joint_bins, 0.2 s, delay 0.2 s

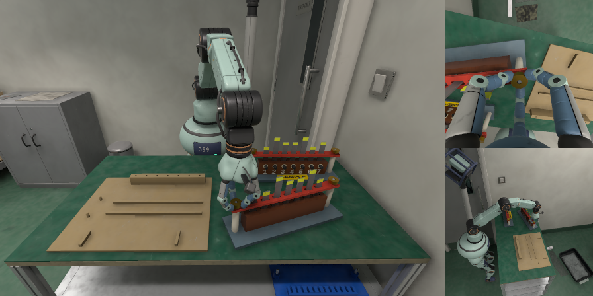R joints -10 48 61 -1 66 119, 633 108 118, 0 0 -100, -32 -95 0, 23, tips 0 -19 146, 19 9 146, -15 12 146. Torso joints 313. Base. Camera 1039 66 493, -88 1 -47, 1 100 0

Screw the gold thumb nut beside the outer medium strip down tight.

128 128 128 128 128 174 14 128 132 126 123 126 125 132 125 125 128 128 128 128
